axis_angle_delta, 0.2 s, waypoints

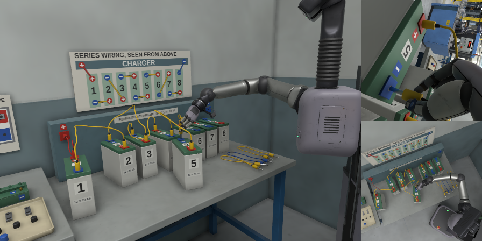R 585 -112 213, 68 9 -73, -15 99 -2, 3, tips 13 30 104, 13 52 105, 5 38 53, -8 36 47. Base. Camera 244 927 503, 31 -92 -22, -95 -31 -4

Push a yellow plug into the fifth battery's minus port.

position: 0.0 0.0 -1.1; rotation: 0.46 -0.89 0.01 0.1; gripper: 0.0; thumb: 0.0 1.8 -0.7; index: 0.3 -1.7 -0.6; middle: 0.0 0.0 0.0; ring: 0.0 0.0 0.0
base: 0.0 0.0 0.0
